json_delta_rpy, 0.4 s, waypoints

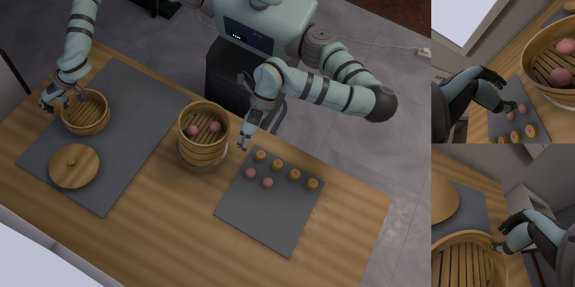R 686 -382 889, 0 0 -100, 71 -71 0, 28, tips 13 19 105, 18 60 105, 3 60 105. L 518 176 991, 0 0 -100, -99 -17 0, 40, tips 13 -13 104, 17 -66 105, 3 -66 105. Base. Camera 1006 289 1916, -41 -17 -89, -50 86 7

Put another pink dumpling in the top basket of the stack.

{"right": {"position": {"x": -0.4, "y": 0.1, "z": 0.4}, "rotation": {"roll": 0.1, "pitch": 0.0, "yaw": 0.0}, "thumb": {"thumb_x": 0.1, "thumb_y": -0.1, "thumb_z": -0.3}, "index": {"index_x": 0.0, "index_y": -0.5, "index_z": -0.3}, "middle": {"middle_x": -0.6, "middle_y": 0.1, "middle_z": 0.7}}, "left": {"position": {"x": 9.2, "y": 111.6, "z": -115.3}, "rotation": {"roll": 0.1, "pitch": 0.1, "yaw": -23.6}, "thumb": {"thumb_x": 0.1, "thumb_y": 0.5, "thumb_z": 0.0}, "index": {"index_x": 0.1, "index_y": -0.1, "index_z": 0.0}, "middle": {"middle_x": 0.0, "middle_y": -0.2, "middle_z": 0.0}}, "base": {"forward": 0.1, "left": -0.2, "turn_left": 0.0}}
